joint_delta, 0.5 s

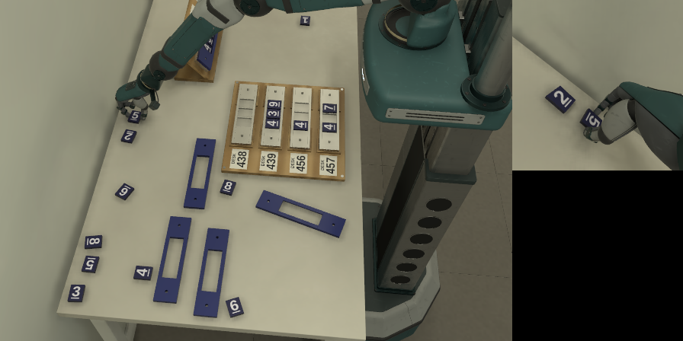R joints 9 98 46 -1 -2, 737 -91 795, 0 -3 -100, 99 -12 0, 17, tips 15 24 124, 15 69 126, 6 44 74. Torso joints 868. Base. Camera 294 917 1989, 5 -58 -81, -100 -10 0

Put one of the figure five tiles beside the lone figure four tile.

R491500509476347484t501507498i501492498m500500495 B500500500
